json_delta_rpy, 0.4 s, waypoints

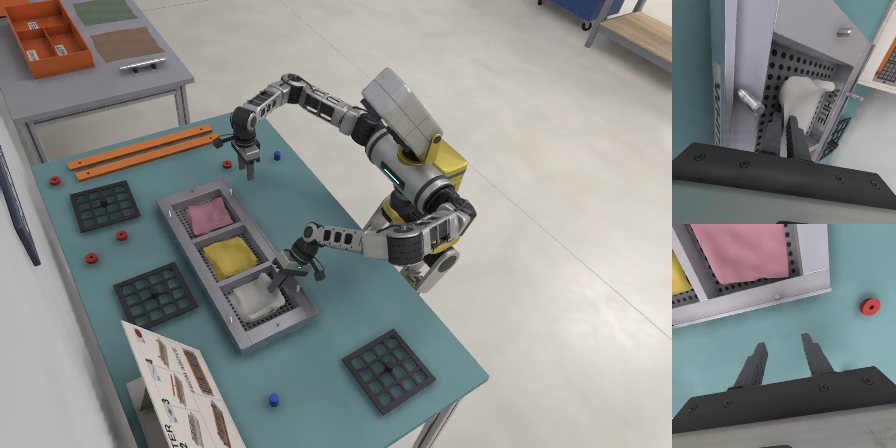R 437 -335 122, 0 0 -100, 1 -100 0, 48. L 547 69 39, 63 1 -78, 78 1 63, 9. Base. Camera 968 847 1267, -42 -54 -73, -84 53 9

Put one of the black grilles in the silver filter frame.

{"right": {"position": {"x": -0.1, "y": -0.1, "z": -0.2}}, "left": {"position": {"x": -0.3, "y": -0.4, "z": 2.4}, "rotation": {"roll": 0.1, "pitch": 0.5, "yaw": 0.0}, "grip": 0.17}}
